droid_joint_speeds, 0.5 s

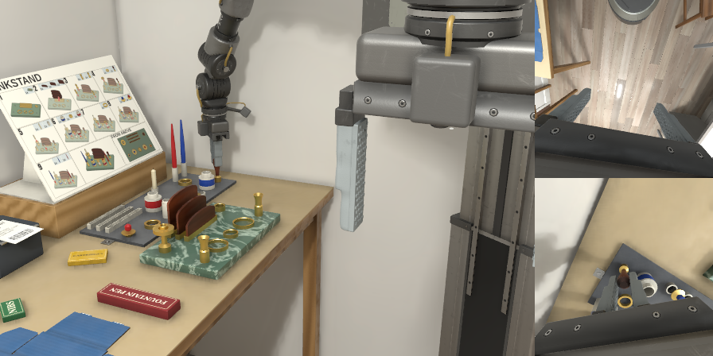R joints 12 87 -96 65 -6 22 101, 97 -781 871, 0 0 -100, 23 97 0, 21. L joints 121 40 -127 85 -76 25 161, 569 395 1233, 0 0 -100, -50 87 -1, 110. Torso joints 921. Base. Camera 858 633 1398, -52 -79 -34, -83 55 -1

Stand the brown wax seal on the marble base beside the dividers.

[0.10, 0.33, 0.16, 0.57, -0.26, -0.25, -0.06, 0.87, 0.00, 0.00, 0.00, 0.00, 0.00, 0.00, 0.00, 0.00, 0.000, 0.000, 0.000, 0.000]
